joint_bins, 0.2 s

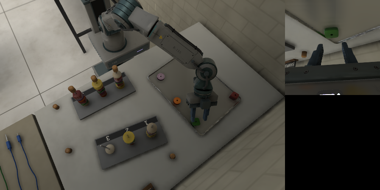R joints 5 43 32 72 -59 53 69, 775 80 57, 54 -26 -80, 42 91 0, 43. Torso joints 352. Base. Camera 804 -213 712, -35 20 -92, 51 86 -1

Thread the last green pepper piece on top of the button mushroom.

130 132 129 132 121 122 134 101 128 128 128 128
